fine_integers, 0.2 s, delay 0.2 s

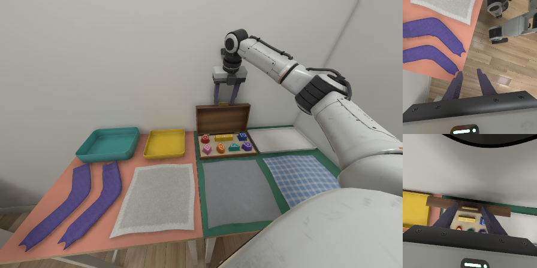R 609 -451 976, 24 -11 -96, -42 -91 0, 72. L 400 300 934, 0 0 -100, -100 0 0, 44. Base. Head -31 39. Camera 143 -44 1272, 66 -40 -64, -51 -86 0
60885,-45067,97585,29823,-6610,3981,7191,40016,30011,93427,22256,-22146,-20,4410,0,0,0,-5394,6891

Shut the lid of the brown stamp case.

60849,-45067,97643,29826,-6610,3978,4402,40006,30011,93423,22254,-22147,-20,4410,1,-6,3,-5394,6890
